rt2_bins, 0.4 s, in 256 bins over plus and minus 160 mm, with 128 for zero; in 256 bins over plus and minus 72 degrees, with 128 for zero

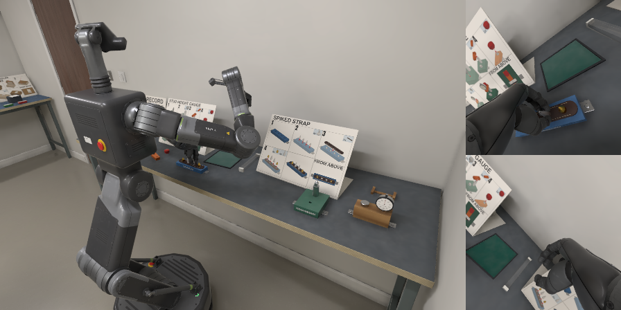R 478 -253 302, 0 1 -100, 97 25 0, 24, tips 15 27 124, 24 66 125, 7 66 125, -10 40 66, -21 39 59. L 355 -19 42, 0 1 -100, -98 -22 -1, 5, tips 16 -36 124, 23 -56 125, 5 -56 125, -10 -40 60, -21 -40 55. Base. Camera -498 -951 699, 70 55 -45, 58 -81 -7

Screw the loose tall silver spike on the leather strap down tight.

0 128 128 128 128 128 128 192 128 128 128 128 128 128 128 128 128 128 128 128 128 128 128 128 129 128 128 127 82 255 128 124 126 128 130 127 128 129 127 128 127 127 128 127 126 128 128 128
